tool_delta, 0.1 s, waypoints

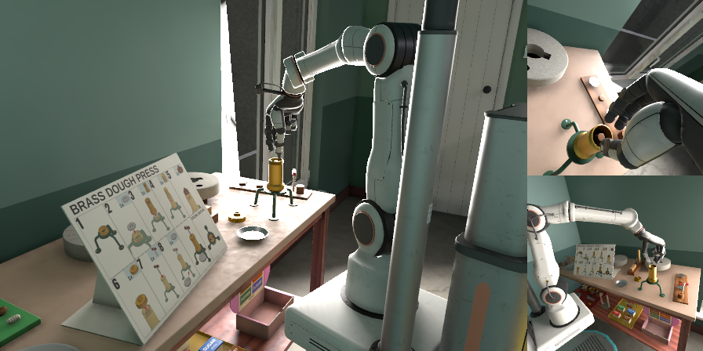R 49 325 1355, 0 100 0, -24 0 97, 26, tips 21 43 177, 34 90 178, 9 90 178, -14 58 91, -31 56 80. Base. Camera 548, 1 30 95, 100 -2 0

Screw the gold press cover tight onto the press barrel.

R500500487500500500501t500500500i500500500m500500500r500500502l501500502 B500500500
